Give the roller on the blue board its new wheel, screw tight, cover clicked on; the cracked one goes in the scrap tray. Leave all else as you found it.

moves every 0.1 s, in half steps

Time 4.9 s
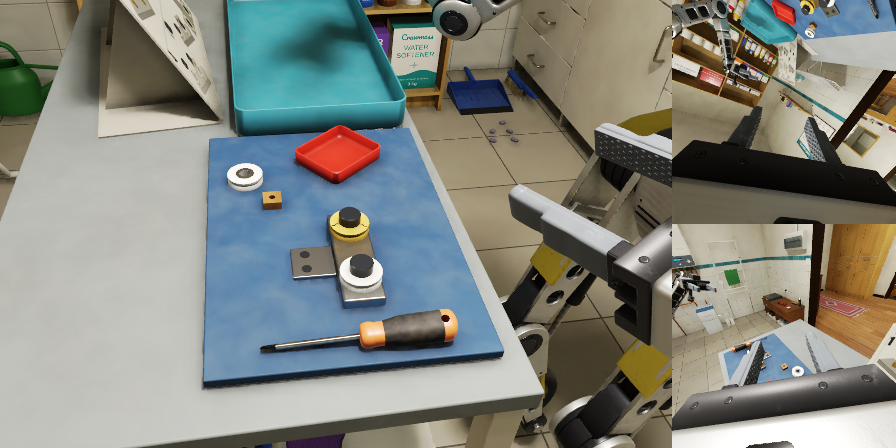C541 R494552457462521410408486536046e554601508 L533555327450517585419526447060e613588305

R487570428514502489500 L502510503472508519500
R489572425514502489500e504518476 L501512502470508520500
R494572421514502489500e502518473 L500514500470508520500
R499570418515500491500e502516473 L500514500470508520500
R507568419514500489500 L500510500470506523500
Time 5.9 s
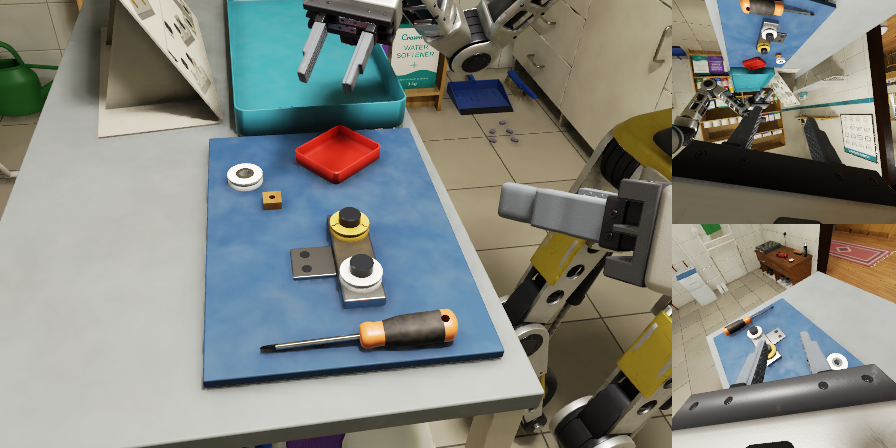C541 R498590414468550420406497535045e557609494 L532561326449542575415464463060e612584304

R545568432513500490500e518522464 L493506493470506520500
R545570435514502492500e519520465 L492506491470508520500
R535572441512502493500e522518468 L492504491472508519500
R521572450507500493500e524516474 L492502491474506518500
R507558465e519512481 L493502493481504514500
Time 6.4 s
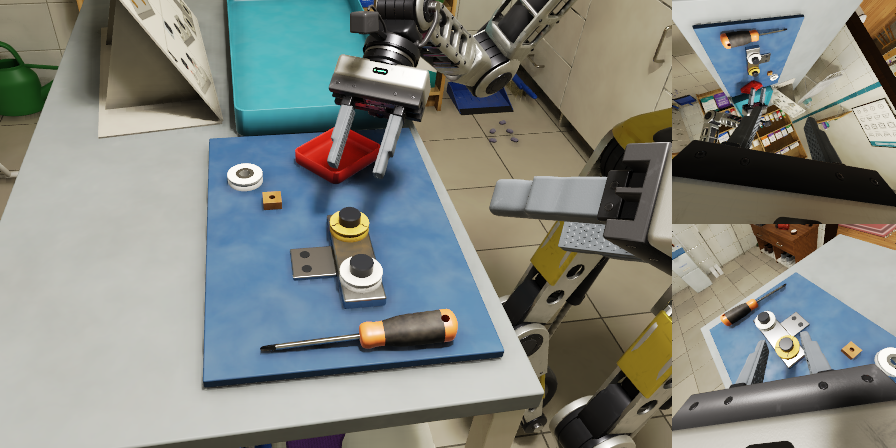C541 R506607399472560425407500536045e562615485 L530562324445549568421442479060e611583303

R499540479 L495502496487504510500
R498520492
R499506498 L500500500498500501500
hold
R500500500
R499502498
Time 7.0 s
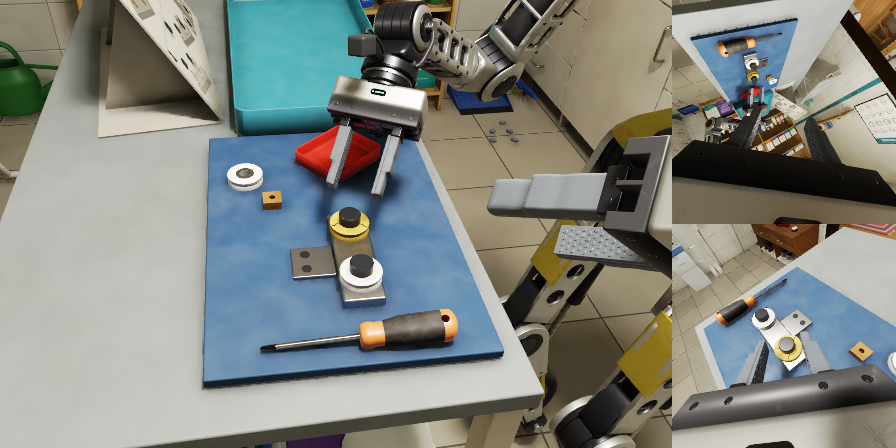C541 R506613397472560425406500535045e564616484 L529562323444551566424437484060e611583303

R498510492
R496518486
R495524484
R494528487
R496524490
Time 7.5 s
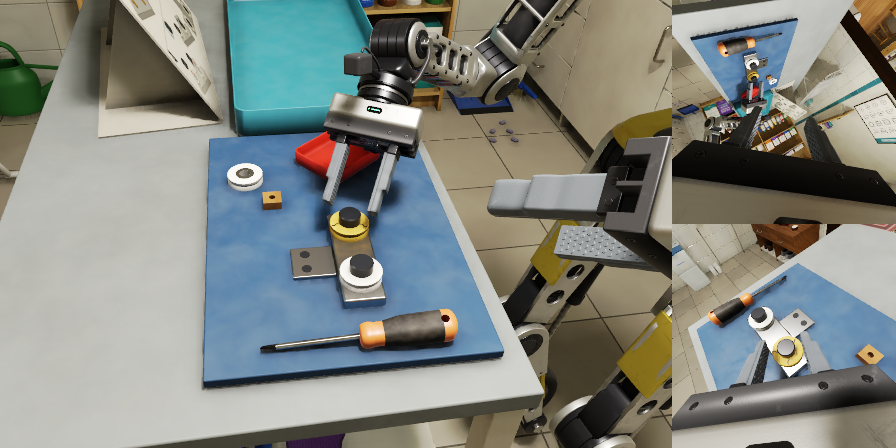C541 R505618394472560425406500535045e565617482 L529562323444551566424438483060e611583303

R498518497
hold
R500504500
hold
R502500499500500500460
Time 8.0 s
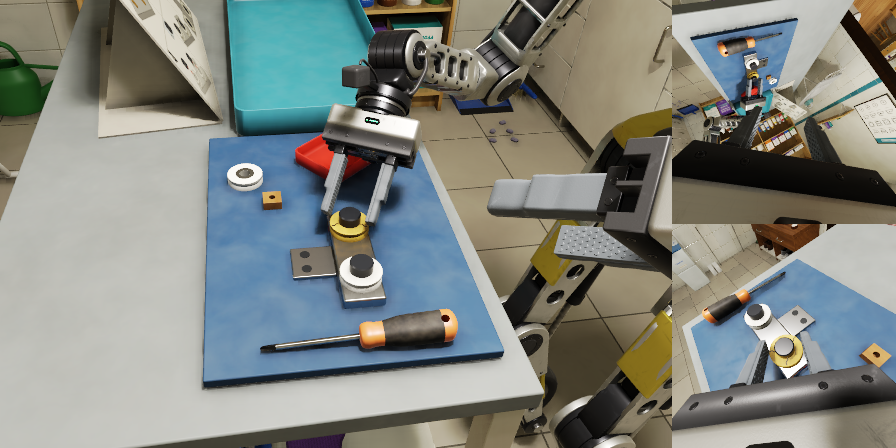C541 R504621393472560425406500535045e565617482 L529562323444551566424438483060e611583303

R500500500500500500460
R500500500500500500464
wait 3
R500498500499500498500
R500498500500500496500
R500496500499500494500
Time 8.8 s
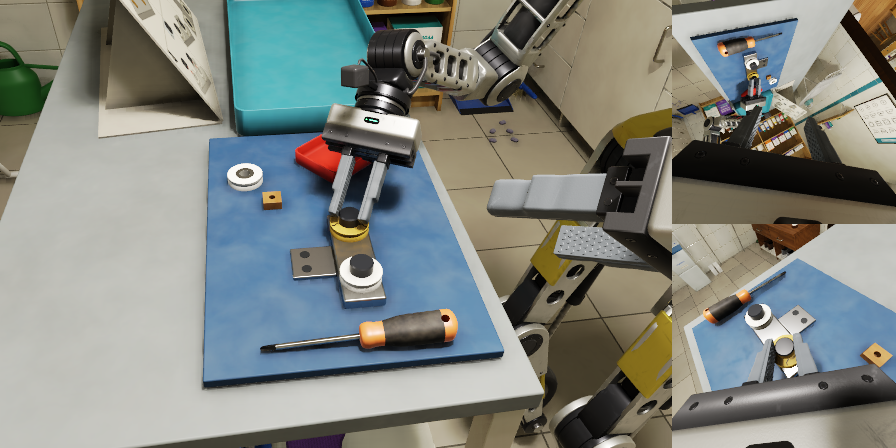C541 R505620393473560425406502535026e565617482 L529562323444551566424438483060e611583303

R500494500499500494500
R500488500498500497500
R500480500498500501500
R501482502500500504500
R500486500503500505500
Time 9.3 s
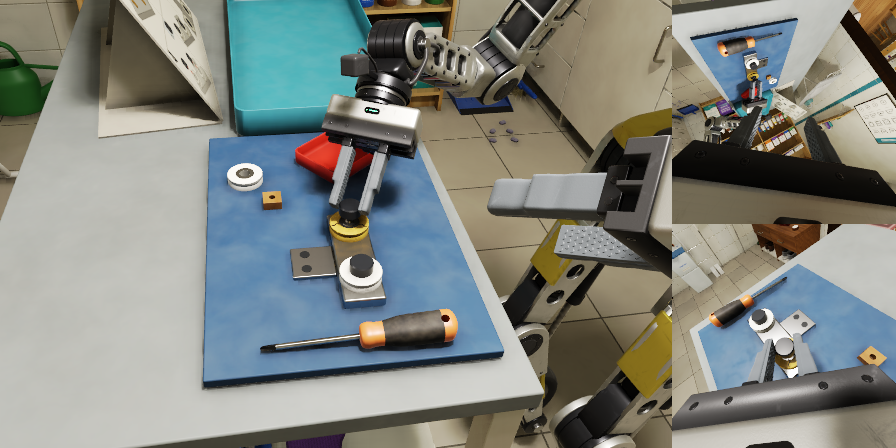C541 R505617393473560425406501535026e564616482 L529562323444551566424437483060e611583303

R500490500502500503500
R500496500
hold
hold
R513498494500496500500
R530494488500492500500
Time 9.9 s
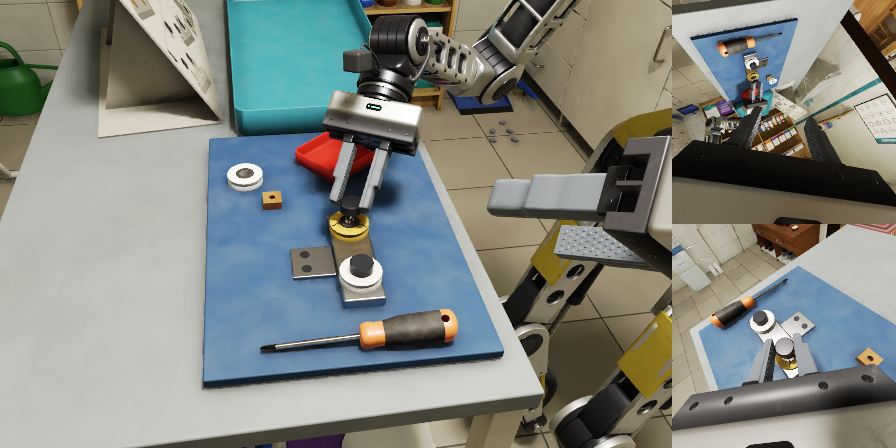C541 R505616393473560425406500534026e563616482 L529562323444551566424438483060e611583303

R550494481500488500500
R564500475500482500500
R568520473500480500500e526512496
R560538475500484500500
R542546484500488500500
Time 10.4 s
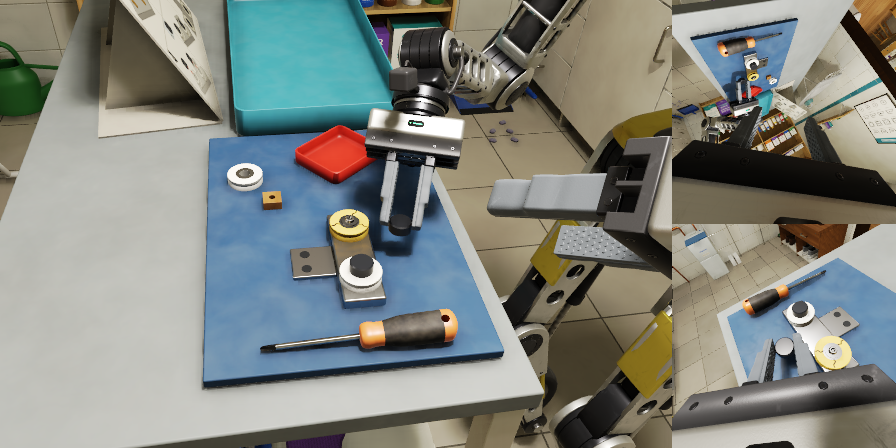C541 R521619386484560422402500521026e568618481 L529562323444551566424437483060e611583303

R521542492
R508536498
R503528501500500500514
R501518502
hold
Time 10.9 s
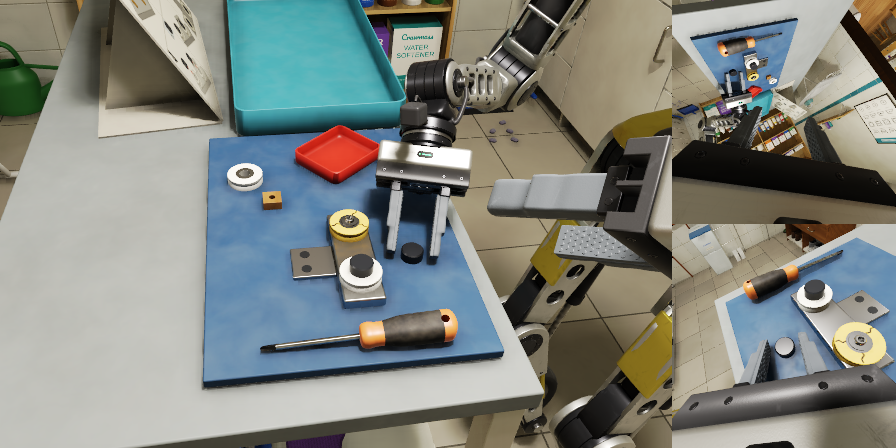C541 R524628385486560421402500518040e572619483 L529562323444551566424437483060e611583303

hold
hold
hold
R500486500 L500500500495502503500
R499470498 L499500498489502509500
R498462492502508496500 L499500498481504514500
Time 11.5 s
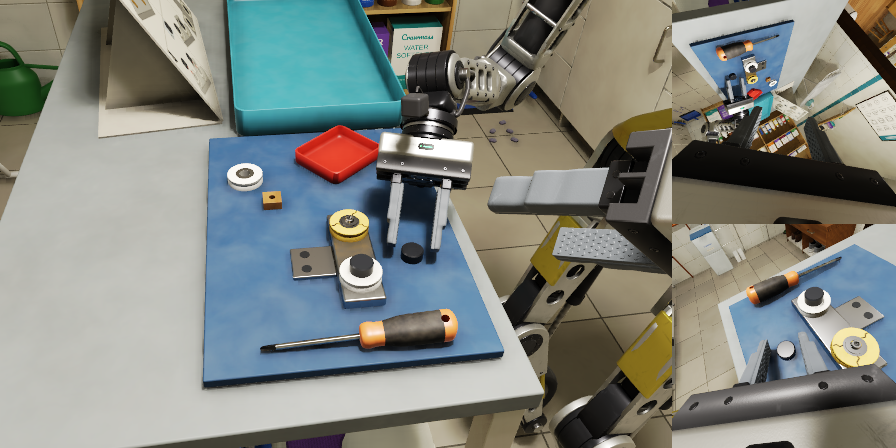C541 R523624385485560422402500519040e571619482 L529562323443552564427433488060e611583303

R497466483507518493500 L498502497475506517500
R497470476510526489500 L498502497472508519500
R497474472513530487500 L498502497470508520500
R496478470515532486500 L499500498470508520500
R497484469515534486516e473486441 L498500497471506522500
